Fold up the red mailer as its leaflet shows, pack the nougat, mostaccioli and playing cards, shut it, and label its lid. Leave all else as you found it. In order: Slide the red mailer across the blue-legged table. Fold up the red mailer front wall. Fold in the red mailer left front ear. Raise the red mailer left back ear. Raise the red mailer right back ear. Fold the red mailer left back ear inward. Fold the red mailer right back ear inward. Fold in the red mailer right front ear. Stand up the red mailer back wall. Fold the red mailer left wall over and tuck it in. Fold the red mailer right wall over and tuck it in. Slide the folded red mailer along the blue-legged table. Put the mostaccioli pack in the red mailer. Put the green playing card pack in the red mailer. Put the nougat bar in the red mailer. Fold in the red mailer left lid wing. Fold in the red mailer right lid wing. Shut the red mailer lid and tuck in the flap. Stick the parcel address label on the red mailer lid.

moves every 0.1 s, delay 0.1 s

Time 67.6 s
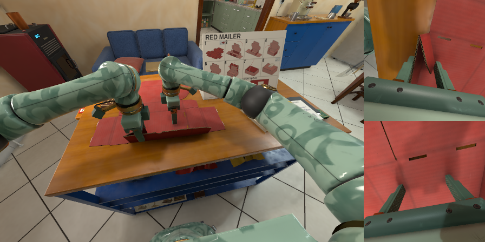C548 R494603351500600500517500401089e557553317 L467592317499600500486500599058e403547285 E489549

L490481504
L493487503
L497496502
L499500502
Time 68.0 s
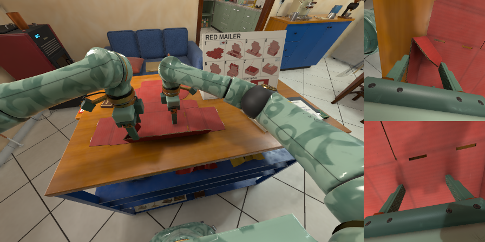C548 R494603351500600500517500401089e557553317 L464586318499600500486499599066e401542284 E489549

hold
hold
R501491501500501500500 L495485505499497499500
R502469502500504500503 L491471509499494499504
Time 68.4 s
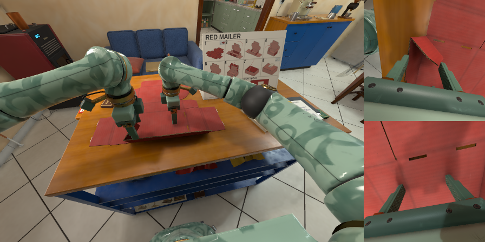C548 R494603351500600499516499401090e557553317 L463585318499600500485500599066e401541283 E489549

R504464503501510500500 L491476509500489499500
R507476504501516500504 L492489510500483500509e499493499
R509489510500522501500 L490498516499476500500
R511494514499528501500 L488500521499469500506
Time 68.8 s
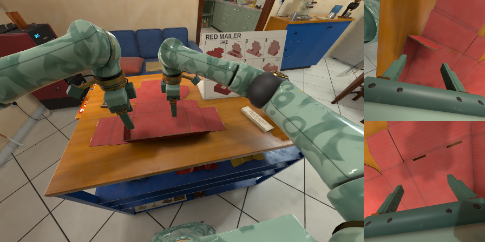C549 R497591353500600500498500400096e559545318 L459576323501600499465501594075e400534283 E489549

R513495513499532500500 L487499521500467500500
R514494513499532500506 L487498521500467500505
R513495513499531501500 L487498521499467500500
R513495514499532501503 L486499522499466500506
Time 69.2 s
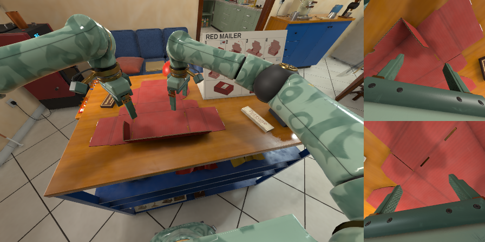C549 R502588359499600499452499413102e562540318 L454576333501600499424502564086e401530283 E489549

R514495514500532500500 L486498522500467500500
R513495513500532500503 L487498521500468500506
R513495513499532501500 L486499522500467500500
R512496513499530501500 L485503525500468500509
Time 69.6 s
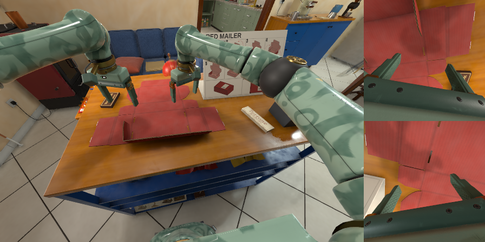C549 R508586365498600499415498447108e564537318 L447575342502600499402502518098e404526284 E489549

R510498510500524500500 L483514532500476500500
R507503507500518500500 L482527537501485499503
R505518505500513500500 L486542530501494500500
R504532504500509500500 L492551519501499500500
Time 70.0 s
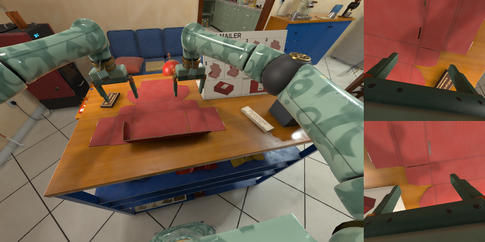C549 R512587370497600500402497479108e564535318 L440583357504600499401503485110e411529288 E489549

R502534502500505500500 L498544508
R500528500 L500532502
R500515499 L500517499
R500504499
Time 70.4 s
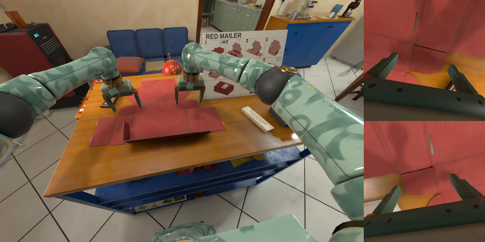C549 R513600370497600499401497486108e564542318 L439600360504600499401504485110e417540291 E489549

hold
hold
hold
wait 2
L501499498
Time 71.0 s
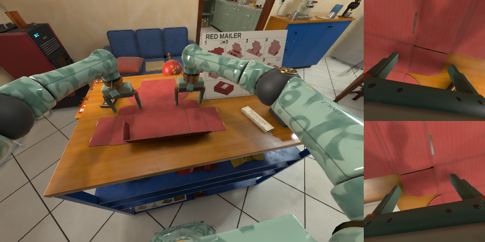C549 R513601370497600500401497485108e564543318 L439601360504600500401503486110e416541291 E489549

hold
L500499498
hold
hold
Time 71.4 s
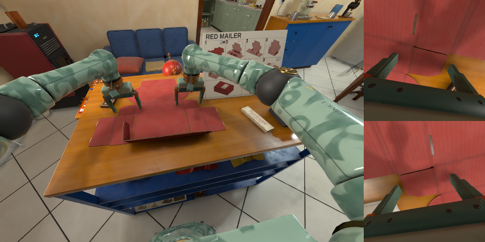C549 R513601370497600500401497485108e564543318 L439601359504600500401503486110e415541290 E489549

R500501500 L501501501
R499505501 L503504503
R499508501 L504506503
R499506500 L503505502
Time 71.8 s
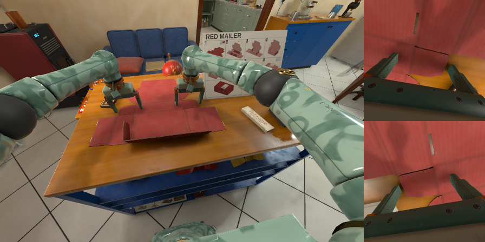C549 R513603371497600499401497485108e563543318 L440602360504600500401503486110e417541291 E489549

R498503500 L503503501501500500500
R496503500 L505502501
R494502499 L507501501
R493501499 L507501501
